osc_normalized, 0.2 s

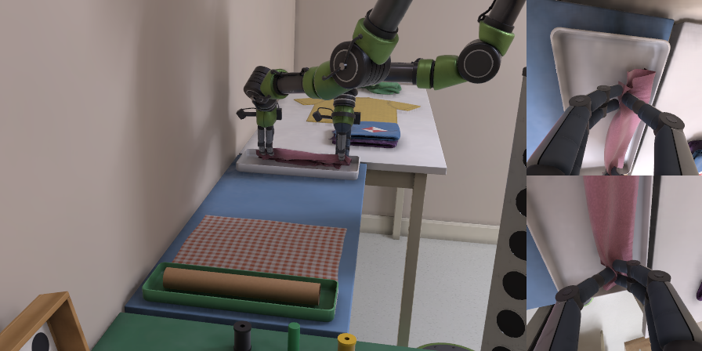R 479 -12 825, 11 -16 -98, 58 -79 20, 0, tips 0 -8 144, 12 6 145, -12 6 145. L 644 122 823, 7 -10 -99, 58 -80 12, 0, tips 0 19 143, 12 4 145, -12 1 145. Base. Camera -571 1278 1365, 68 -64 -34, -68 -73 1

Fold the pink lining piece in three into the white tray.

[-0.057, 0.079, -0.066, -0.130, -0.104, 0.006, 1.00, 0.000, 0.000, 0.000, 0.000, 0.000, 0.000, 0.000, 0.000, 0.000, -0.058, 0.082, -0.076, -0.138, -0.101, -0.002, 1.00, 0.000, 0.000, 0.000, 0.000, 0.000, 0.000, 0.000, 0.000, 0.000, 0.000, 0.000, 0.000]
